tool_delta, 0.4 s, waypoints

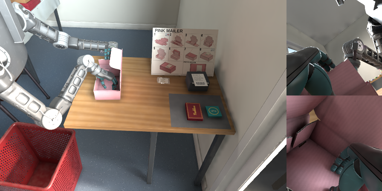R -192 844 949, 2 100 1, 100 -2 7, 32, tips 6 23 123, 21 69 125, 4 72 125, -12 73 122. L -209 757 1074, 3 37 -93, -1 93 37, 84, tips 15 4 124, 21 -95 126, 4 -95 125, -13 -96 122. Base. Camera 861, 2 70 72, 100 -2 0

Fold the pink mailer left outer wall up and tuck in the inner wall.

R498495518500499500502t509499502i500502500m500499501r500500500 L502494508514500500496t500496501i500500500m500501500 B500500500
